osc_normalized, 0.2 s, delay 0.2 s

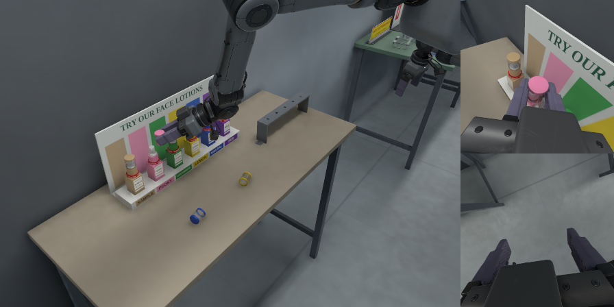R 299 -237 933, 19 -6 -98, 25 -96 11, 94. L 258 757 994, 25 85 -46, 95 -30 -3, 29. Base. Camera -647 919 1611, 73 -31 -60, -39 -92 0

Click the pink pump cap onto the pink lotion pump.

[0.000, 0.000, 0.000, 0.000, 0.000, 0.000, -1.00, 0.005, 0.018, -0.030, 0.000, 0.000, 0.000, 0.59, 0.000, 0.000, 0.000]
